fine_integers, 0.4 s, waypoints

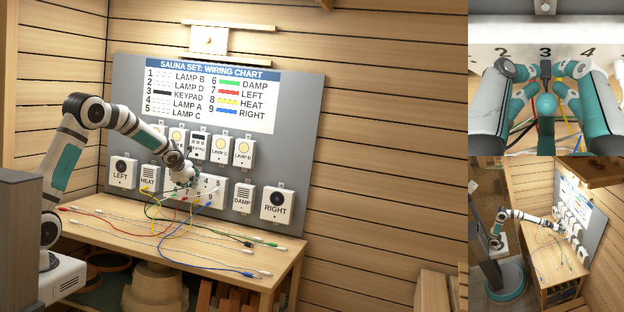R 773 -112 153, 78 0 -63, -50 -59 -63, 25, tips 0 -24 147, 24 -8 147, 10 13 147, 13 -17 93, -16 -5 147. Base. Camera -893 -927 609, 92 35 -17, 37 -92 11
77289,-11212,15257,-22523,11385,-10783,2509,0,-2409,14668,2392,-805,14697,1004,1329,14671,1256,-1668,9347,-1576,-515,14666,0,0,0

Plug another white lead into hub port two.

73278,-9932,18060,-22780,10883,-10809,2549,0,-2504,14747,2411,-782,14729,978,1314,14672,1257,-1664,9384,-1648,-568,14626,7,0,0
